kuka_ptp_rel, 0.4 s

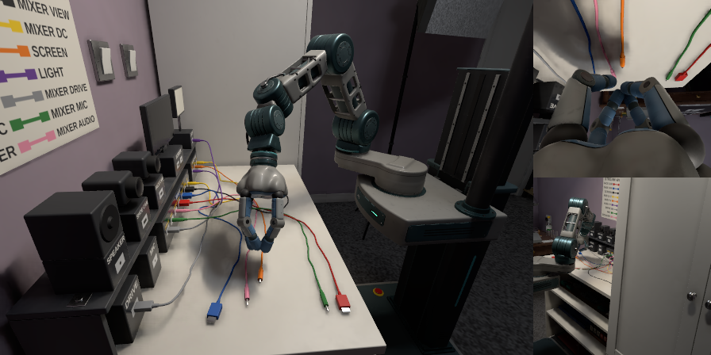R joints 48 -81 30 98 -28 25 -76, 515 265 83, 9 55 -83, -61 69 39, 21, tips 0 -26 157, 9 0 157, 0 14 159, -8 0 156. Torso joints 543. Base. Camera 553 721 430, -10 -91 -40, -99 10 1

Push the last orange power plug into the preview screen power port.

GRIP(13.0)
SET_thumb({thumb_x 0.0, thumb_y 5.0, thumb_z 0.0})
SET_index({index_x 5.4, index_y 0.0, index_z 1.5})
SET_middle({middle_x 0.0, middle_y 3.1, middle_z -0.1})
SET_ring({ring_x -5.1, ring_y 0.0, ring_z 1.5})
